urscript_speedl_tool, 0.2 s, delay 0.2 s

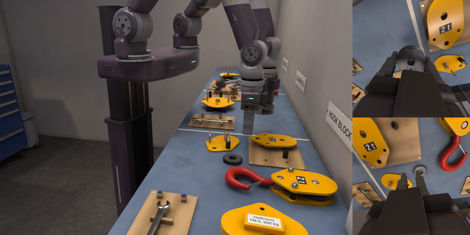R 212 300 722, 1 100 0, -27 0 -96, 25. L 324 302 925, 1 100 -1, -70 0 -72, 72. Base. Camera 1301, -1 34 94, 100 2 0

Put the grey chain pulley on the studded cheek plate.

speedl(in_tool([0.081, 0.062, 0.036, 0.00, 0.02, 0.04]), a=5) # right
rq_move(187) # right
speedl(in_tool([-0.057, 0.216, 0.000, -0.01, 0.03, 0.21]), a=5) # left
rq_move(83) # left
set_base([0.000, 0.000, 0.00])
